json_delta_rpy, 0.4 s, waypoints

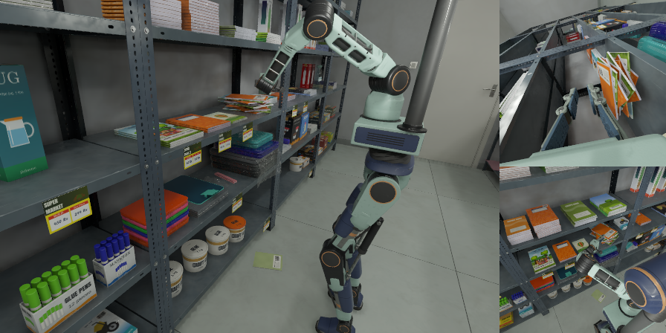R 621 -162 1127, 45 -89 -7, -3 7 -100, 24. Base. Camera -39 1193 1263, 44 -82 -38, -87 -49 5

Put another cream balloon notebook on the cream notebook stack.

{"arm": {"position": {"x": -30.1, "y": 38.4, "z": -26.9}, "rotation": {"roll": 6.3, "pitch": 3.5, "yaw": 7.0}, "grip": 0.46}, "base": {"forward": -0.1, "left": 0.1, "turn_left": 0.0}}
